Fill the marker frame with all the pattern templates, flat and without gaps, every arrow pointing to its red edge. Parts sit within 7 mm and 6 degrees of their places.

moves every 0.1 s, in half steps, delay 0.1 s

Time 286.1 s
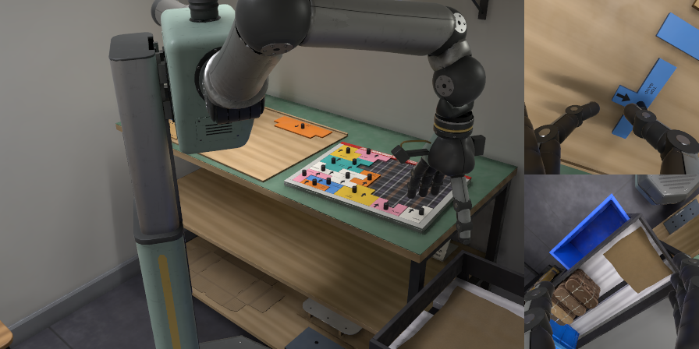C529 R572635454501600500480500598126t500425645i523574647m500574647r477574647e501544435 L454701754500600499406501535026t500523645i523401633m500479646r477398629e421597697

L471516530503486500500
L486512514
hold
hold
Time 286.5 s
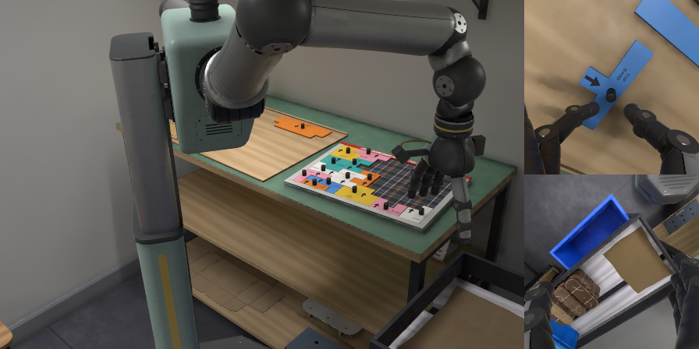C529 R572636454501600500480500598126t500425645i523574647m500574647r477574647e501544435 L447704762500600500403500524026t500523645i523401633m500479646r477398629e426598699

hold
hold
hold
L499498496
hold
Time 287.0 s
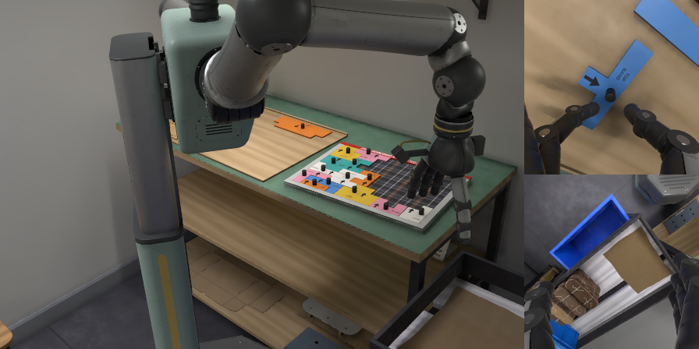C529 R572636454501600500480500598126t500425645i523574647m500574647r477574647e501544435 L447704762500600500403500524026t500523645i523401633m500479646r477398629e426598699

hold
hold
L500506497
L500514494
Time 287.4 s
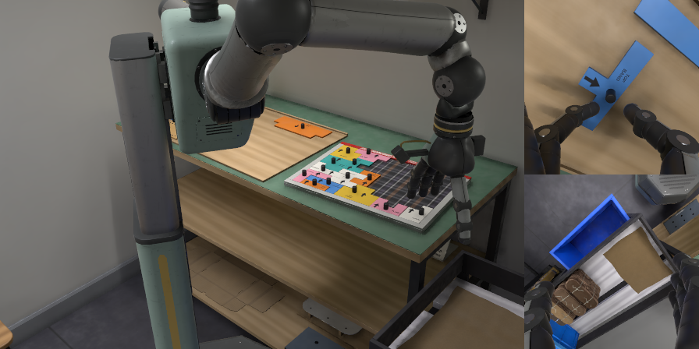C529 R571636454501600500480500598126t500425645i523574647m500574647r477574647e501544435 L447704762500600500403500524026t500523645i523401633m500479646r477398629e425598699

L500520494
L500524497
L499518499
L499510499
